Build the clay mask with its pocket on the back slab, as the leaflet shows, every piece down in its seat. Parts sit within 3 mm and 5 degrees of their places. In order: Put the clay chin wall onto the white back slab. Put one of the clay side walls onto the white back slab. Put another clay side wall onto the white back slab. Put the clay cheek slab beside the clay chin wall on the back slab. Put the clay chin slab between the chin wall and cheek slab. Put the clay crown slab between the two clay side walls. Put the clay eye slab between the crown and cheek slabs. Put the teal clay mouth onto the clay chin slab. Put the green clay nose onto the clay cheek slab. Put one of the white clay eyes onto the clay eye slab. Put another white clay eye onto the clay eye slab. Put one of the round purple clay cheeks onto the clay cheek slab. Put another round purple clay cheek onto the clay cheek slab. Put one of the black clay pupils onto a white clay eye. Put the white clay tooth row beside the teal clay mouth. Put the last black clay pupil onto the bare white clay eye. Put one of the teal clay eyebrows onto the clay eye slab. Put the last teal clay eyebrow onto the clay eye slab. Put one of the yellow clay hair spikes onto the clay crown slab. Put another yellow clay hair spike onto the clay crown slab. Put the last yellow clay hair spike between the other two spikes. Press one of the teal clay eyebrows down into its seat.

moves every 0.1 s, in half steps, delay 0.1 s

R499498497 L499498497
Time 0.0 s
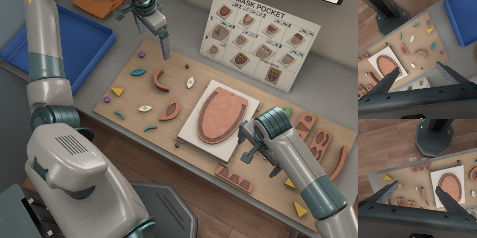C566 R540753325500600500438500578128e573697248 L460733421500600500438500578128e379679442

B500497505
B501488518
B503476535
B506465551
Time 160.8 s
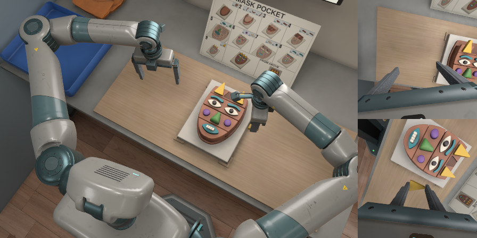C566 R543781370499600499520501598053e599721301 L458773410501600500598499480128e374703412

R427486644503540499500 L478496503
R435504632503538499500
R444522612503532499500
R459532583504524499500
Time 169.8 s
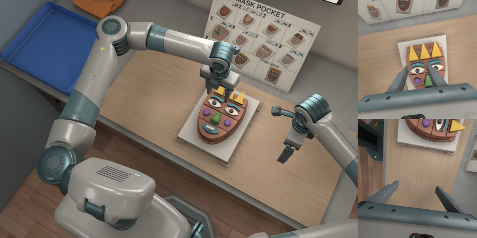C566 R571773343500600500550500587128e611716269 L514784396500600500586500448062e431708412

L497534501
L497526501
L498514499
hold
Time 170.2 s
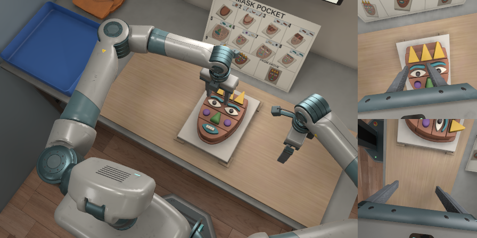C566 R571773343500600500550500587128e611716269 L514790396500600500586500448062e431712412

L496502499500502500487
L496500499
hold
hold
L498500499500500500495
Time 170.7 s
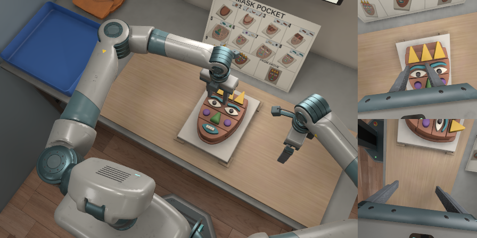C566 R571773343500600500550500587128e611716269 L513790396499600500585501448053e431712412

L497500497
hold
L495500496
L495500496
hold
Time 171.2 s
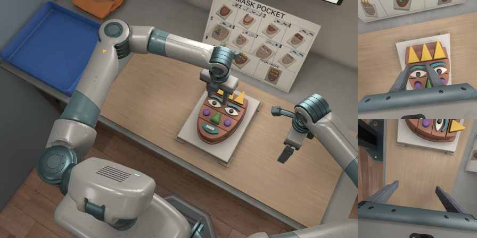C566 R571773343500600500550500587128e611716269 L513790396499600500585501448053e431712412

hold
hold
L496500499500500500510
L496500499500500500505
hold
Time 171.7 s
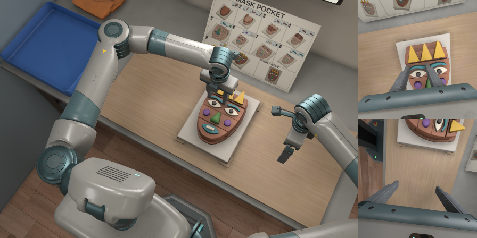C566 R571773343500600500550500587128e611716269 L513790396499600500585501448058e431712412

hold
L496496499
L496486499
L494474500
L480450504
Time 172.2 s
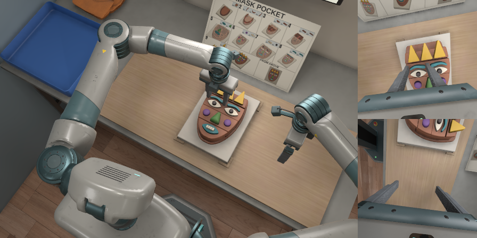C566 R571773343500600500550500587128e611716269 L513790396499600500585501448058e431712412

L459434509e459462509
L417432520e416456515
L377444531
L347460538
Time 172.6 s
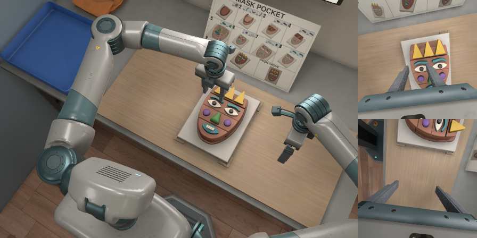C566 R571772343500600500550500587128e611716269 L508781397500600501585501448058e425706414

L335470542498498499535
L333476542e333494499
L334478540500500500540e333494489
L343480537499500502537e344492480
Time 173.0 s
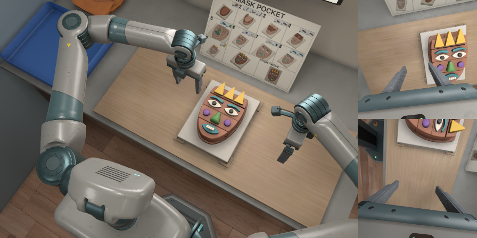C566 R571772343500600500550500587128e611716269 L483776404500600500586500448091e398704416

L359482534
L389486527
L424490518
L459494509
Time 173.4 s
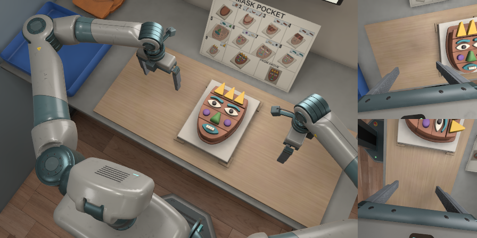C566 R571772343500600500550500587128e611716269 L460773410500600500586500448128e374703412

L482496504
hold
hold
hold
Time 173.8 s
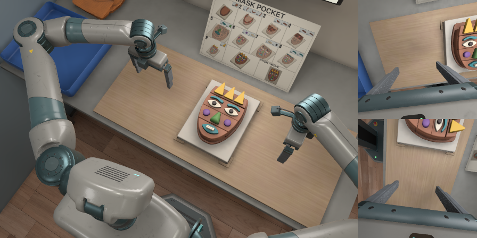C566 R571772343500600500550500587128e611716269 L454772411500600500586500448128e369703410

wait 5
L496498499
hold
hold
L499498497
hold
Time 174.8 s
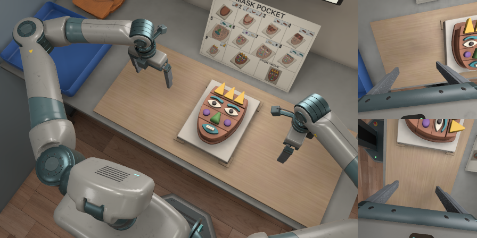C566 R571772343500600500550500587128e611716269 L454772411500600500586500448128e369703410

hold
hold
hold
hold
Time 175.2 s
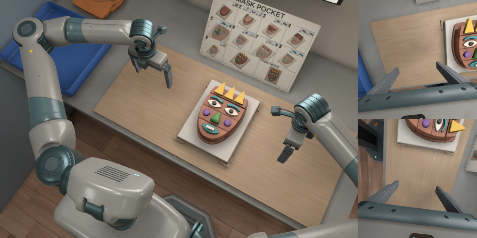C566 R571772343500600500550500587128e611716269 L454772411500600500586500448128e369703410

hold
hold
hold
hold
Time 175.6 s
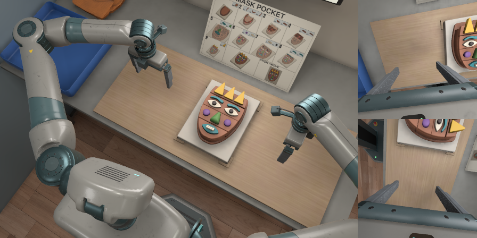C566 R571772343500600500550500587128e611716269 L454772411500600500586500448128e369703410

done
